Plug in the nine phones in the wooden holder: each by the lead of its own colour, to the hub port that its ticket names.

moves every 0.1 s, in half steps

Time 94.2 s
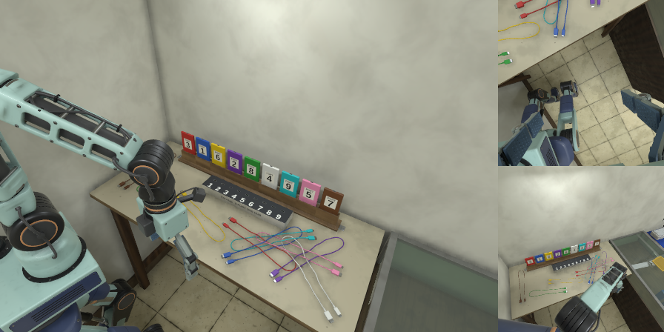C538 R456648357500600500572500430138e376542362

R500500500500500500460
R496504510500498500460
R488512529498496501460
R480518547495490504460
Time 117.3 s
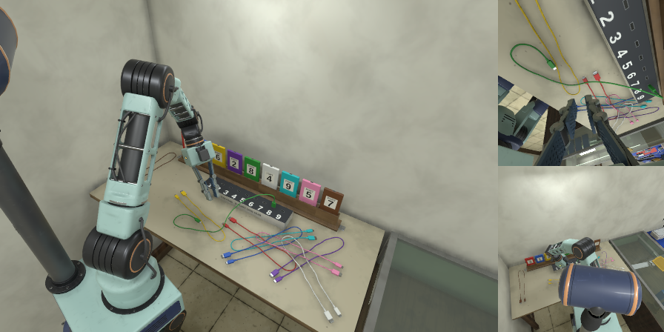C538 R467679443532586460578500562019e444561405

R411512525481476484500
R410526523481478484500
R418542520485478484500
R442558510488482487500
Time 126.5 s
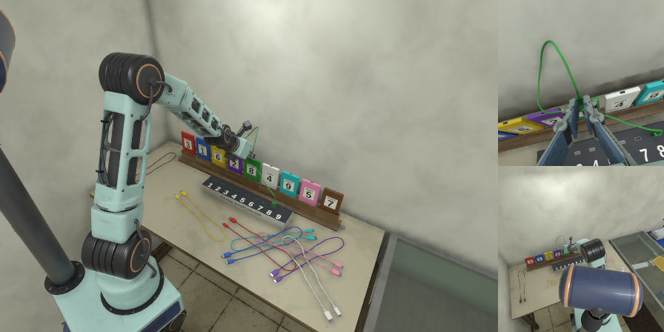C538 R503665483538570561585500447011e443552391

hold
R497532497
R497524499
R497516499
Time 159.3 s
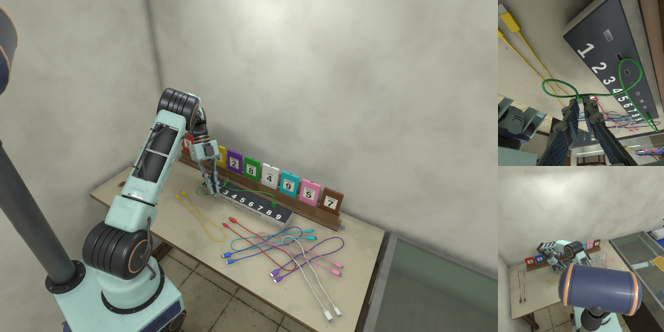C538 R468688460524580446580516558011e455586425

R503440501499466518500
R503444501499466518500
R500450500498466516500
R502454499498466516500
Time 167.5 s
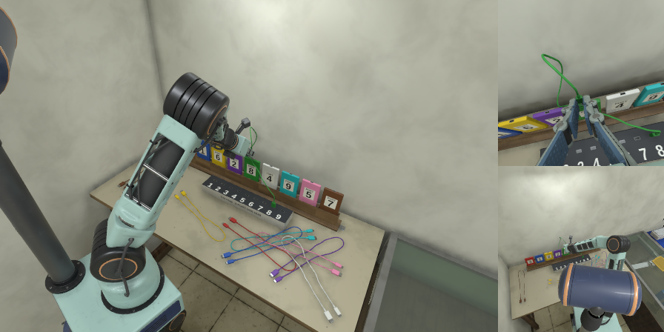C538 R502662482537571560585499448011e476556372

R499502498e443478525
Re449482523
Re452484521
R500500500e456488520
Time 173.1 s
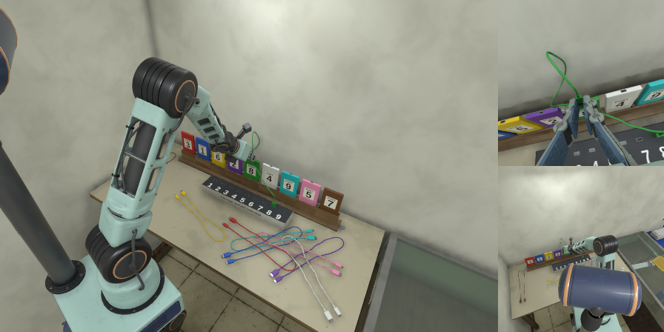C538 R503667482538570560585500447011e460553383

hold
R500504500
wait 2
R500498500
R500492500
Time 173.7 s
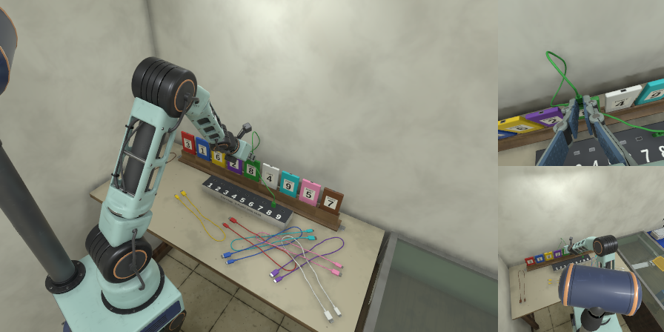C538 R503667482537571560585500447011e460553383

R500488500
R498488501
R500492500
hold
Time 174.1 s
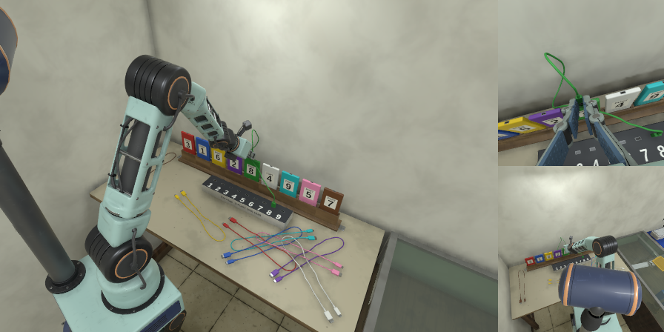C538 R503665482537571560585500447011e458552382

R500500500
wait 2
R501506502
R501510504503500501500
R501510502
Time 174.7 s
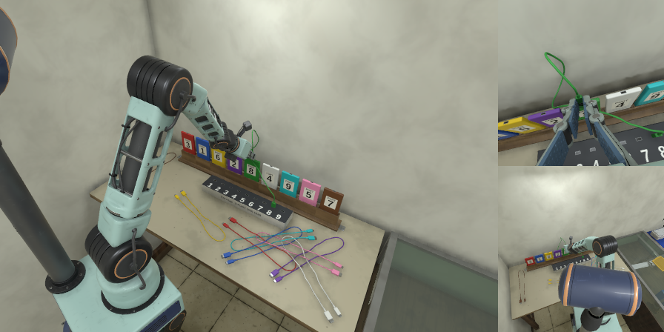C538 R503666483537570560585501447011e459552383

R502508499
R500510500
R500512500
R499510498
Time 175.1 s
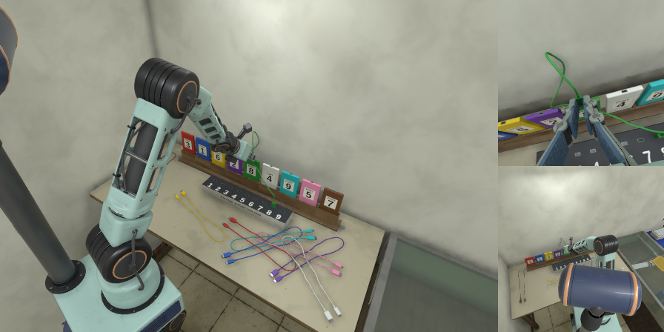C538 R504667483537570561585501447011e462553383

hold
hold
hold
R499510498
R499516498
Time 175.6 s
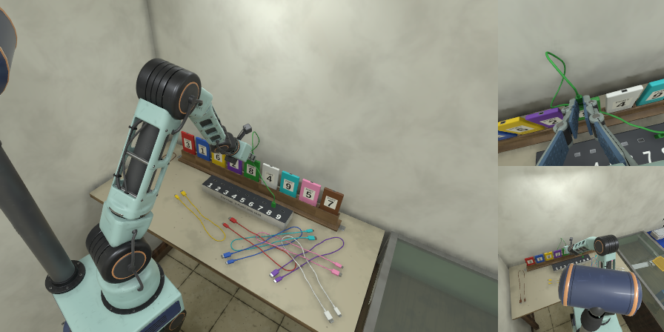C538 R504668483538569561585501447011e462553383

R499522496
R499526496
R499528496
R499528496
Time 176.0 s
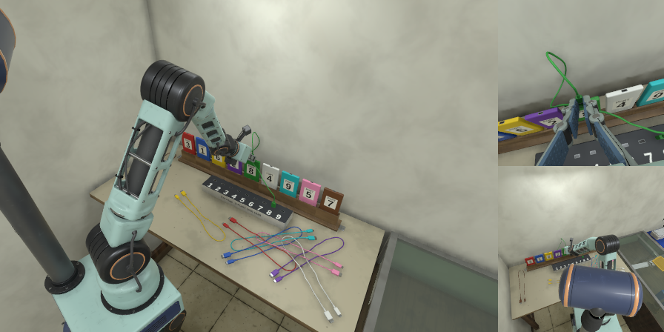C538 R504668483538568563585501447011e464554383

hold
hold
R499520498
R499512498
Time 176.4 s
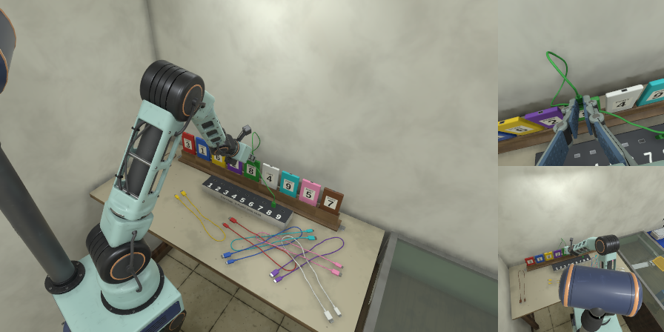C538 R504668483538569562585501447011e464554383

R499506498
R500502500
hold
hold
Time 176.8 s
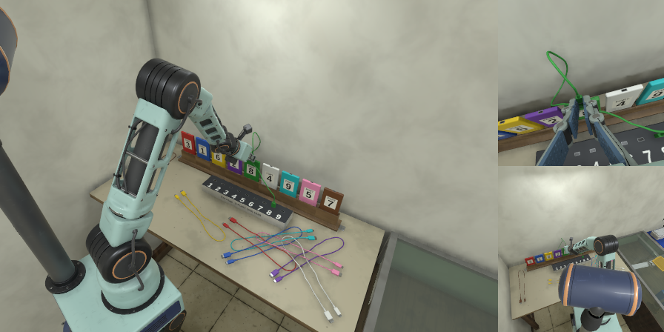C538 R504668483537570561585501447011e462553383

R499506498
R499512498
R499522498
R499530496
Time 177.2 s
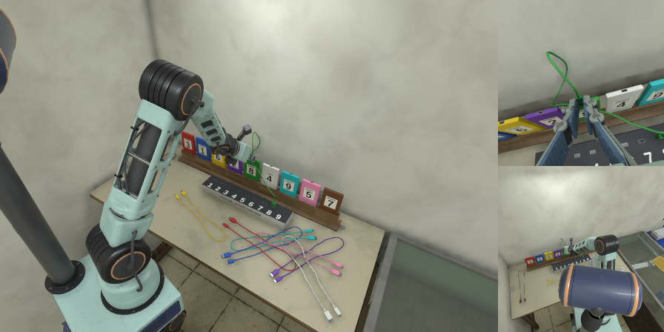C538 R504668483538568562585501447011e463554383

R497534493
hold
R499530498
R500530500
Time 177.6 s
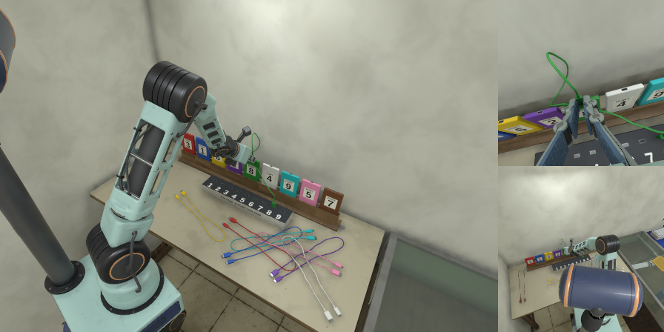C538 R504669483538568563585501447011e465555383

hold
R499528496
R499518496
R499506498
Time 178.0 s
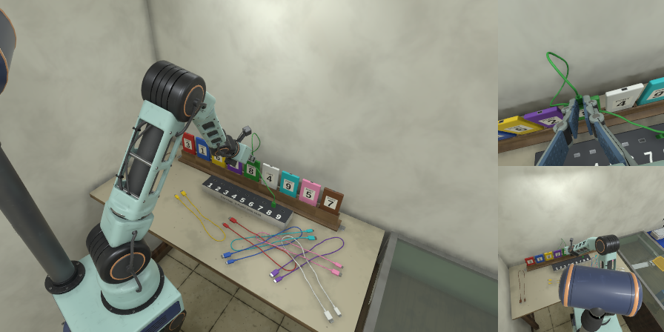C538 R503669482537569562585502447011e465554383

R500500500
R501496502
hold
hold
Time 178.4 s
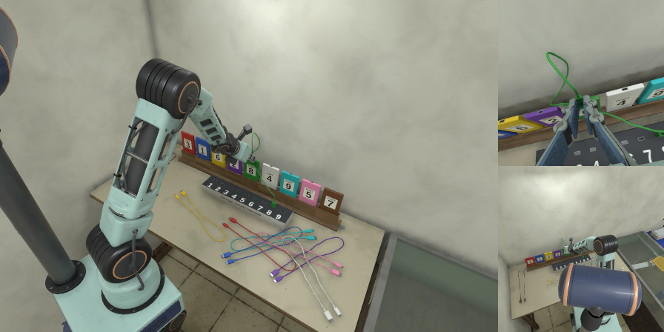C538 R503668483537570561585501447011e462553383

hold
hold
R502498499499500498512
hold
hold
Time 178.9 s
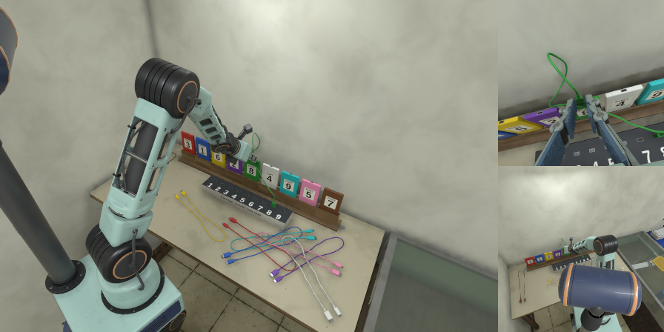C538 R504668483537570561585501447023e461553383

hold
hold
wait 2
R492490490
R485478478501500502500
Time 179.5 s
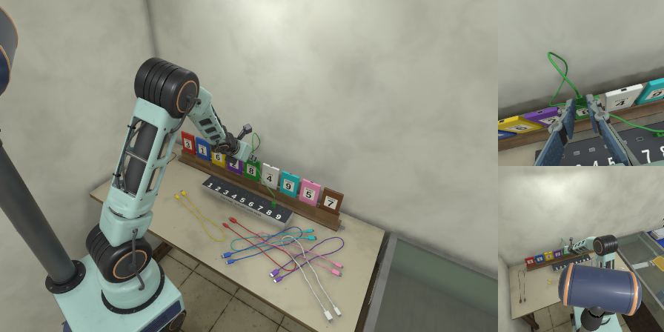C538 R503667482537570561585501447023e460553383

R469470467503504507500
R457472463505506513500
R451484468506510521500
R450498473510514530500
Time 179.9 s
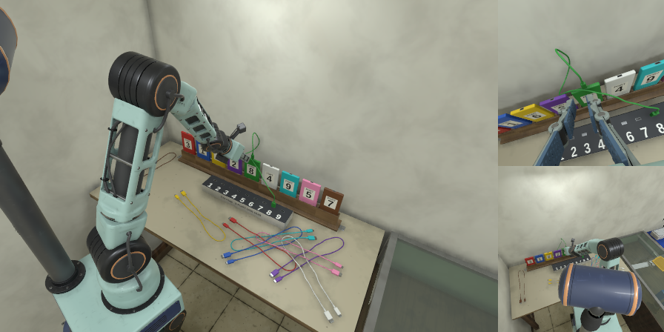C538 R495662475533572562582511444023e454547374

R456506481511516532500
R459510484510516535500
R461512490508516536500
R467512492508518536500
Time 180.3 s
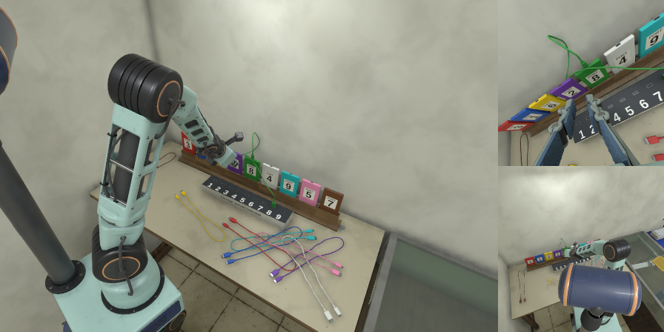C538 R485663471522574563568535435023e458547368

R467512494507516534500
R469512493507516534500
R472512494507516534500
R472512494505516533500
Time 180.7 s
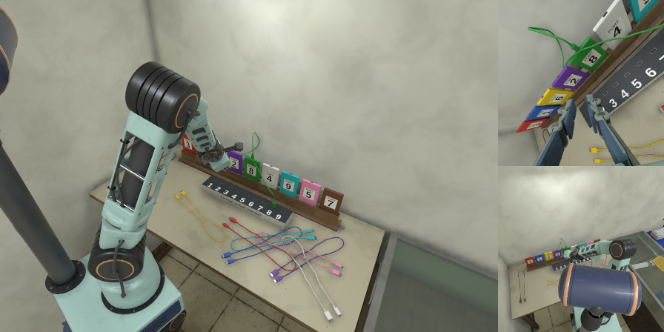C538 R479666469512575565548553430023e466549363

R471512492503516535500
R472512494503516533500
R474512493501516534500
R474510493501516534500
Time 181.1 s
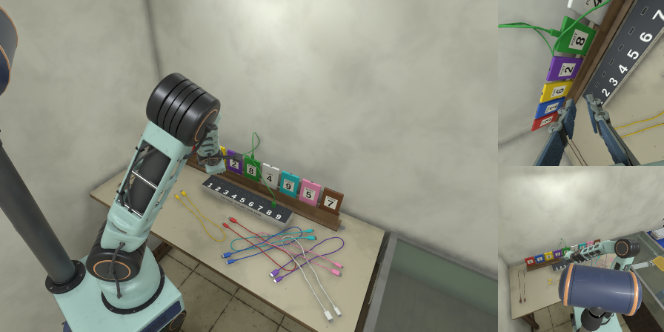C538 R472669468501576565524563426023e473553360

R476510494499518535500
R474512495499516535500
R473512496497516536500
R474512493497518536500
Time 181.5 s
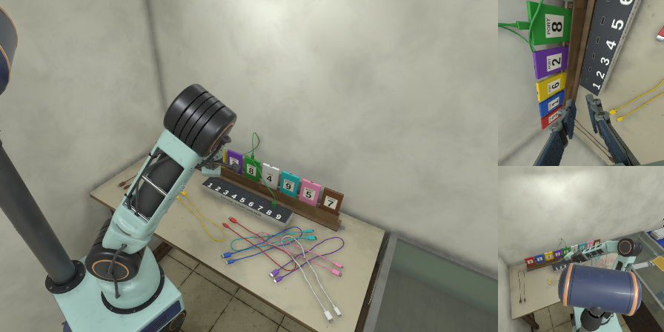C538 R467671466489575565497565424023e480556359

R474510493496518534500
R474512493494516535500
R472512494494516533500
R472514494492516533500
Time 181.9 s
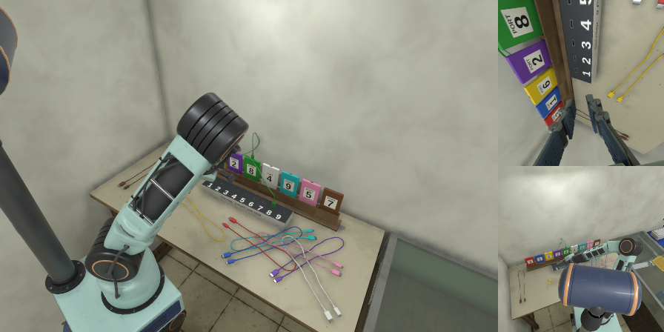C538 R461674465479574564471558424023e485560358

R472514494492516533500
R470516495492516533500
R472518494490514534500
R472520494489514532500e511512522
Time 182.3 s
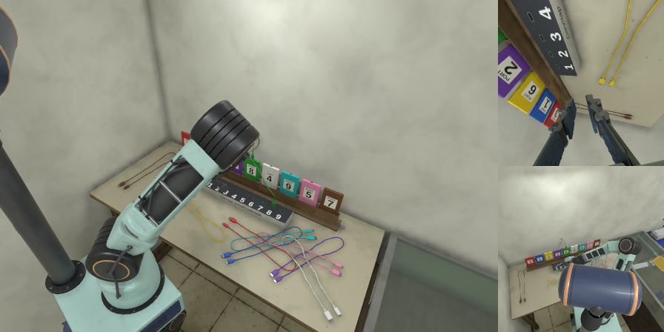C538 R454677464468572562449542425023e489563360

R471524497487516533500e516518524
R471530497487516533500
R473536498487514531500
R476540499485514532500
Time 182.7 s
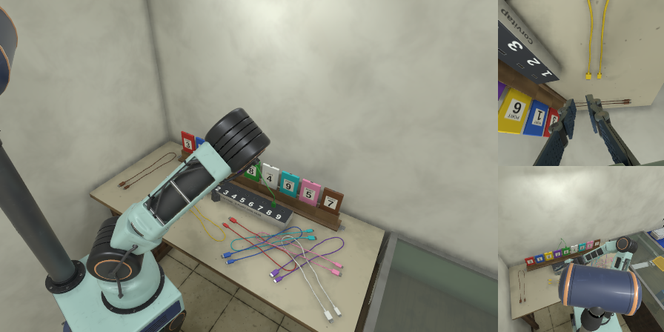C538 R448684463458568559432520429023e495570365

R479548502485512528500
R486554503487510522500
R491550506493506514500
R495542504497504508500
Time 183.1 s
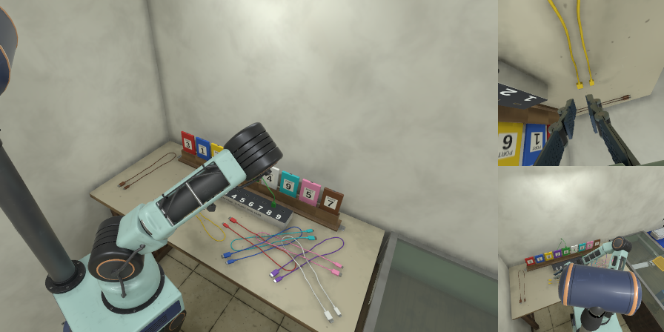C538 R444695463450566557425501433023e503581371

R497524503
hold
hold
hold
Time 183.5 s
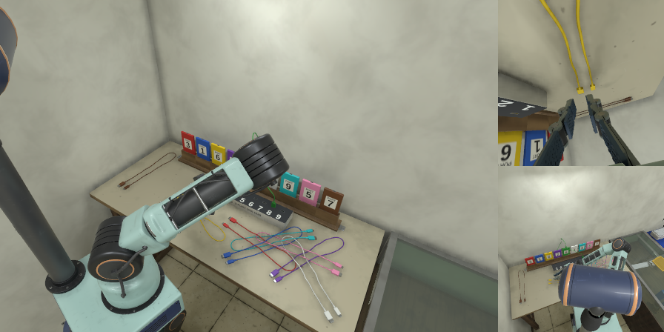C538 R444698464450565557425500434023e506586371

R491506510499502496500
R483514522496504495500
R477520529494506496500
R478524530493508494500
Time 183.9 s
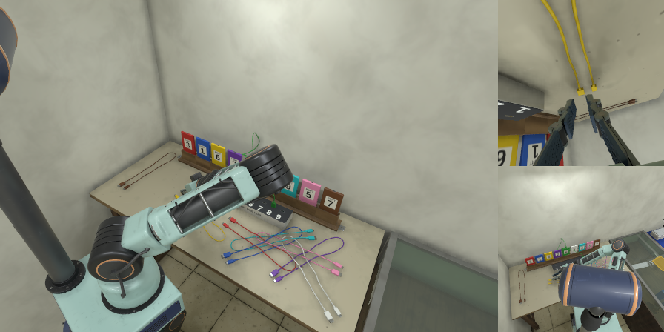C538 R440700467453568556424500436023e511595372

R484526524
R491524514
R494520507
R497514503
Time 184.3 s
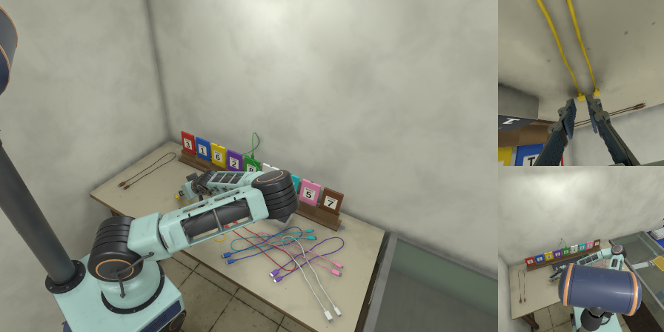C538 R437705471455570556422500437023e516610373

R501508502
hold
R500500500
hold
R500500500500500500477
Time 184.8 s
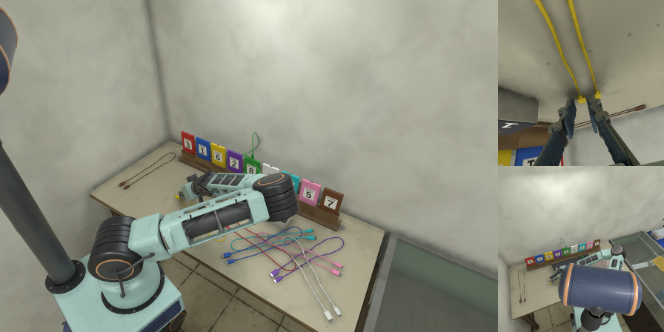C538 R437707471455570556422500437023e516612373

hold
hold
hold
hold
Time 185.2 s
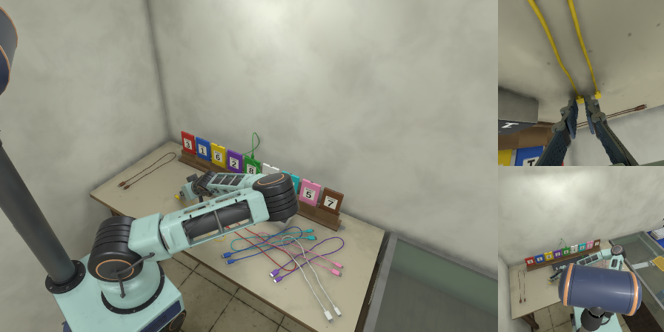C538 R437707471455570556422500437015e516612373

hold
hold
hold
R500480500
R500458500501500497500
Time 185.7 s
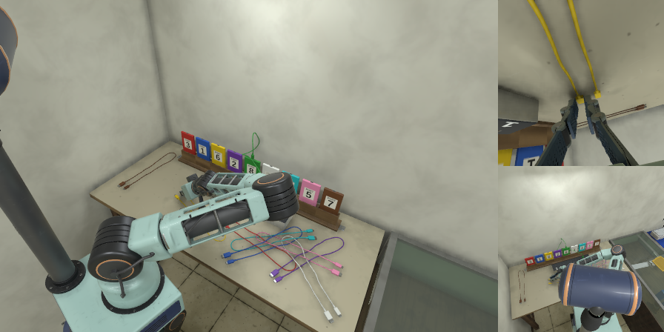C538 R438705471455570556422500437015e516610373

R499438498503496492500
R503426497507492484500e461396494
R511428496510486477500e451388490
R519438493510484472500e441390487
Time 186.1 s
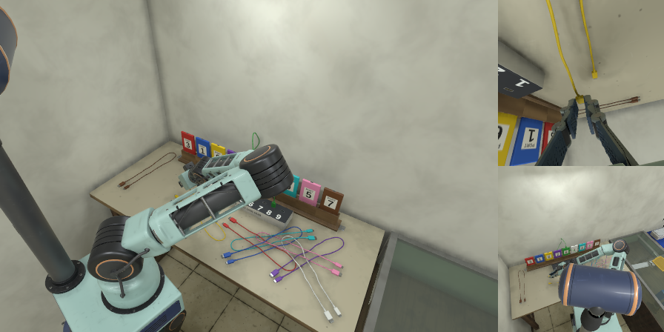C538 R439691471460572557426512433015e508589371

R527452491512482471500e435398487
R530464490511482470500e435410487
R537474490510482470500e441430487
R539480489510482470500e451446485
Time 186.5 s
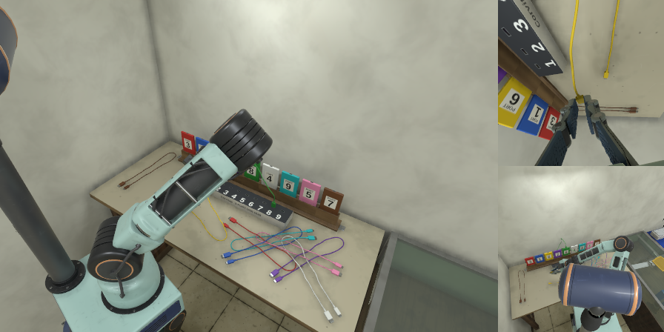C538 R446682469469575558441533426015e494570368

R536486488510482470500e468466485
R536492488509482468500e482480481
R535494490507482469500e489486483
R535496490507482469500e490488485
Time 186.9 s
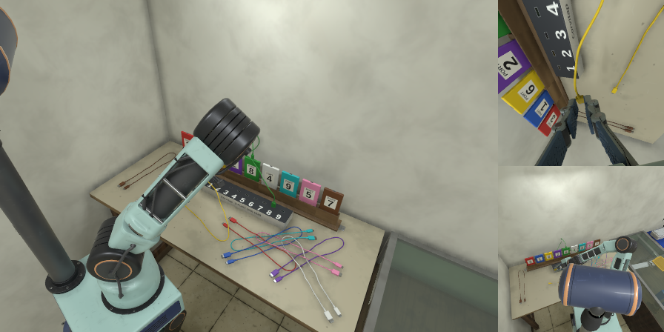C538 R454679466478577560461550422015e489564364

R533496491504482468500e488488487
R533496491504482468500e488490487
R532496489503482469500e483486490
R532496489503482469500e486486491
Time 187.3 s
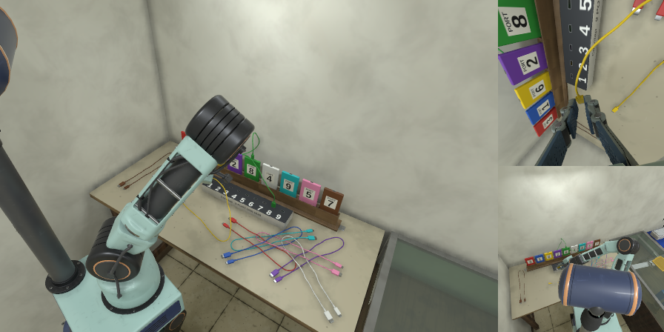C538 R461678464488578561485559421015e487561361

R533496491503480469500
R533496491501480470500
R532496489501482470500
R532496489500482468500
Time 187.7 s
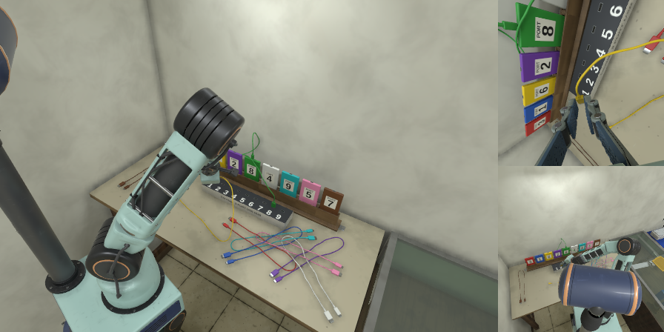C538 R469677462497579561511561421015e482558360

R533496491498482468500
R531498492498482468500
R531496492498480468500
R534496488496480469500
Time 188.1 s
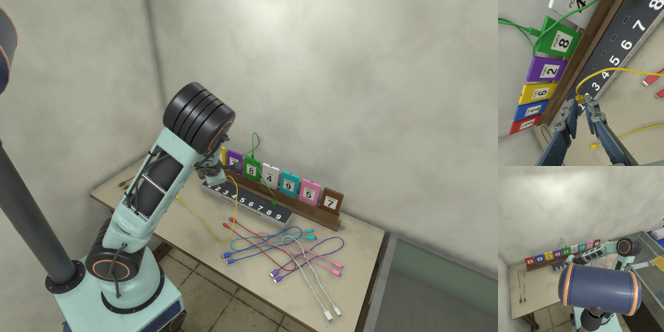C538 R476677460507579561537555425015e478555360

R535496490494482470500
R535496490494482470500
R539496489494482468500
R539496489494482468500
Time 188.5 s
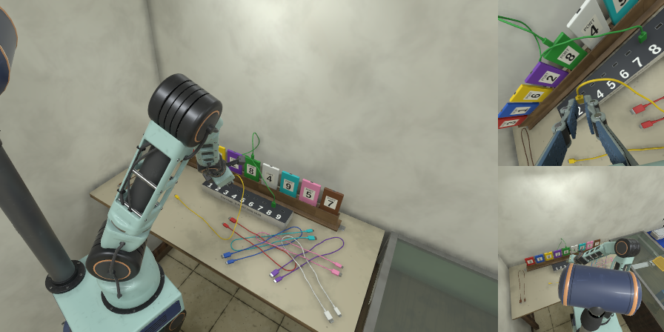C538 R484676458517579559558541430015e473552361

R539496489492480469500
R542496487493482471500
R547498488490482470500
R551504488490482470500
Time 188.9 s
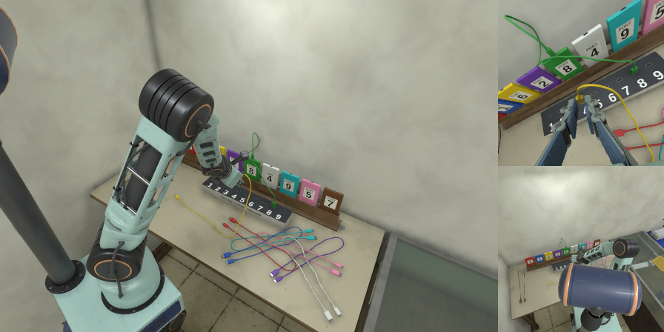C538 R493675456526577558576521438015e469551362

R556516490490482470500e523514508
R561530491489484472500e543526511
R549544498493490481500e557536518
R530554505496496491500
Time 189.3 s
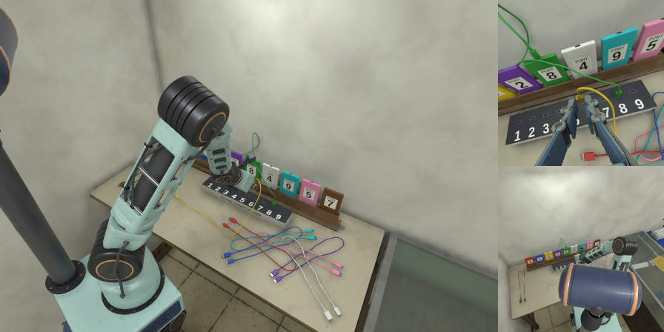C538 R505681454534575556585502447015e478556365

R516548507
R506534504500500500500
R501516502
hold
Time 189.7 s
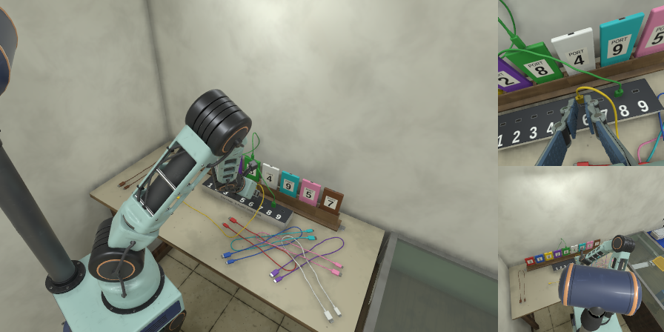C538 R507689455534575556585500448015e486562368

hold
R500500500
hold
Re484492515
Re466482529
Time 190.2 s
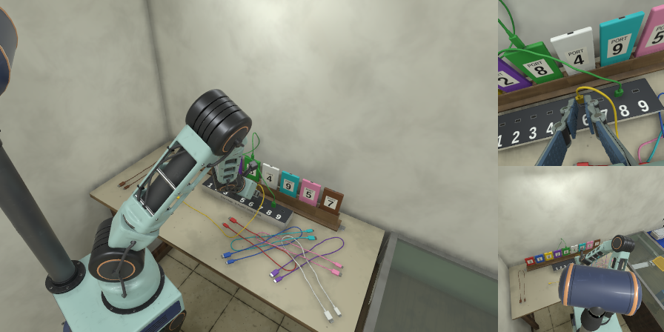C538 R507689456534575556585500447015e485562369

Re458480536
Re458482536
Re461486533
R499502498e461488531
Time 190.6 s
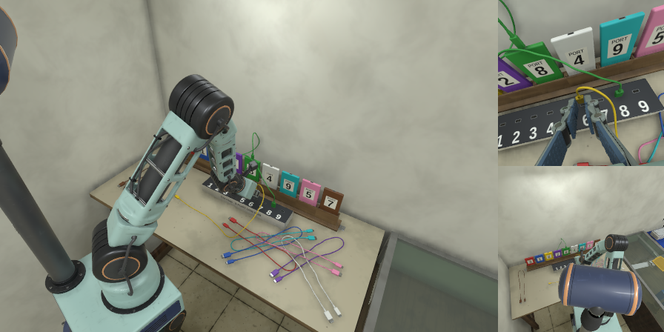C538 R507689456534575557585501448015e477558376

Re463490530
Re463490530
Re469492525
hold
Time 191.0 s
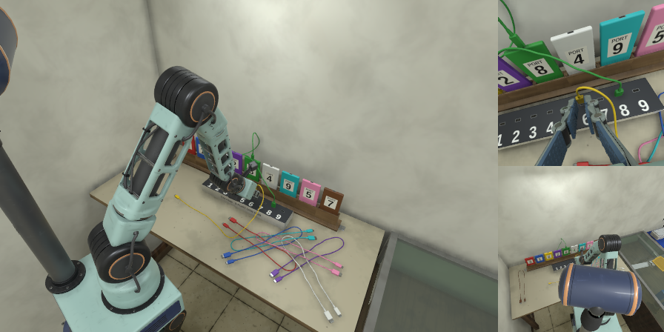C538 R507689456534575557585501448015e469556382

hold
hold
hold
R504508505498500501500
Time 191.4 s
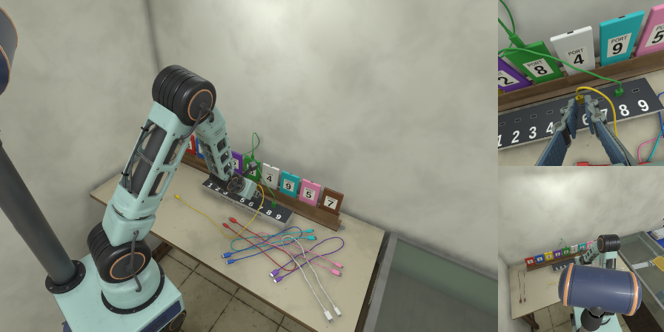C538 R507689456534575556585501447015e469556382

R506516509499500503500
R505518507499500503500
R501514502
R499514498
